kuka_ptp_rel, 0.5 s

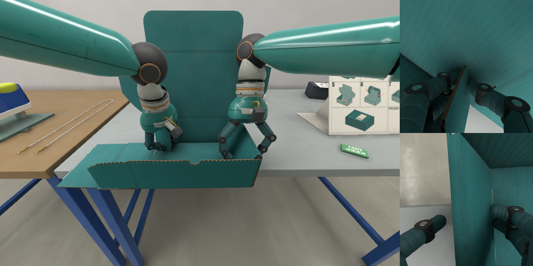R joints 72 28 -59 62 78 -97 -46, 489 -113 813, -27 -1 -96, -1 100 0, 57, tips 0 -35 139, 12 37 140, -12 43 147. L joints 81 37 -85 82 65 -66 19, 548 101 799, 27 3 -96, -62 77 -15, 0, tips 0 7 143, 12 -8 144, -12 -6 145. Torso joints 482. Base. Head 0 32. Camera 196 0 1059, 85 0 -52, 0 -100 0

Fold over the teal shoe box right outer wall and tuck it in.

R: PTP_REL {A1 -0.05, A2 0.29, A3 0.10, A4 0.55, A5 0.09, A6 -0.19, A7 0.24}
R: GRIP(55.6)
L: GRIP(0.4)
